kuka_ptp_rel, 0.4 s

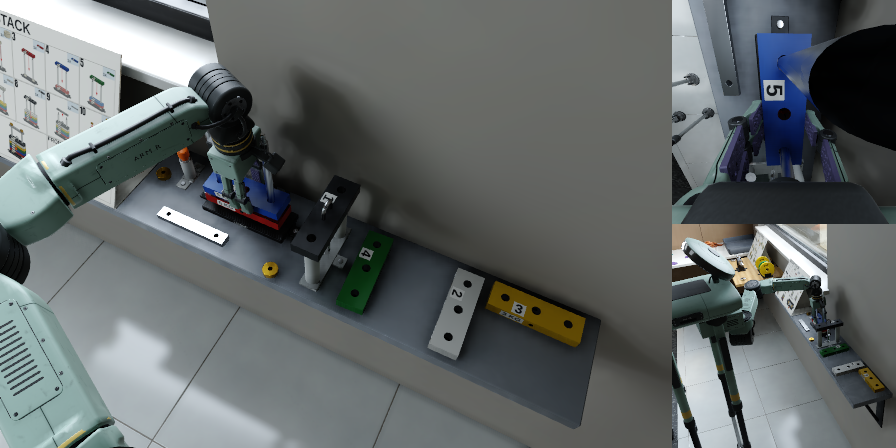R joints -64 104 87 95 -102 -87 -114, 760 132 81, 10 -1 -100, 98 -14 10, 50. Torso joints 598. Base. Camera 262 -176 806, 54 15 -83, 30 -95 2

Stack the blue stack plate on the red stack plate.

PTP_REL {A1 0.02, A2 -0.46, A3 0.92, A4 0.18, A5 0.51, A6 0.83, A7 0.01}
GRIP(39.1)
